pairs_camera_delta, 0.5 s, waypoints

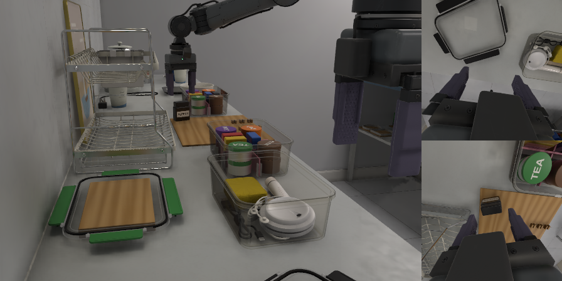R -100 -168 1293, 0 96 29, 87 -14 47, 68. L 175 7 415, 0 96 29, -21 -29 93, 94. Base. Camera 324, 0 -96 -29

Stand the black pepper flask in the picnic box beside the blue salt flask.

R: position x=-1 y=+35 z=+13 rotation rx=-0.1 ry=+0.4 rz=+0.2 | L: position x=+0 y=+0 z=+0 rotation rx=+0.0 ry=+0.0 rz=-0.1
